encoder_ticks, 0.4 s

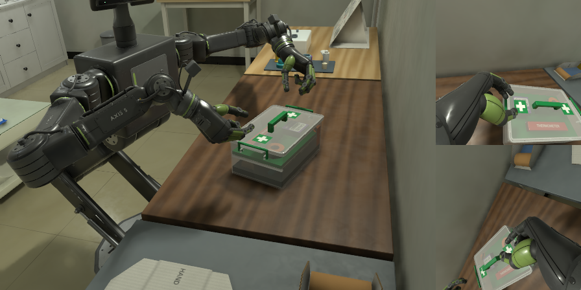R joints 83 61 -66 125 71 -60 147, 492 -114 964, 33 90 -27, 66 -43 -62, 9, tips 15 29 125, 15 63 125, 6 44 75, -10 40 66, -21 39 59. L joints 86 67 -70 118 78 -51 85, 499 159 948, 12 -74 -66, -98 -18 3, 27, tips 15 -26 124, 24 -68 125, 6 -68 125, -10 -40 66, -22 -39 60. Torso joints 236. Base. Camera 928 -879 1396, -49 72 -49, 84 53 -6
2995,2743,1303,3470,2853,1365,3721,9,15,29,125,15,63,125,6,44,75,-10,40,66,-21,39,59,3025,2807,1256,3396,2934,1464,3015,27,15,-26,124,24,-68,125,6,-68,125,-10,-40,66,-22,-39,60,236,0,0,2048

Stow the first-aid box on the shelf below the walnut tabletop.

2984,2744,1304,3474,2843,1372,3723,10,15,29,125,15,64,126,6,44,74,-10,40,66,-21,39,60,3107,2627,1191,3538,2566,1179,3154,28,15,-25,124,24,-68,125,6,-68,125,-10,-40,66,-21,-39,60,241,0,0,2048
